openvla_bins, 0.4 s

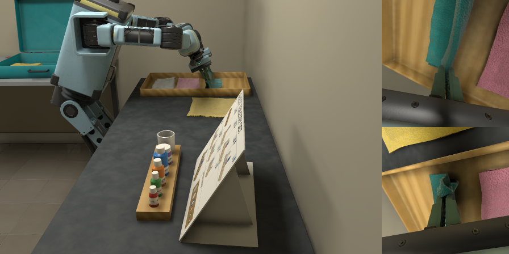R 90 -250 1946, 43 84 34, -90 37 23, 4. L 102 -326 2117, 44 84 32, -89 38 23, 4. Base. Camera 624, -2 -92 -40

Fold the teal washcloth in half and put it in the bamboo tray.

113 144 137 127 133 116 3 112 145 136 127 133 116 6 128 128 128
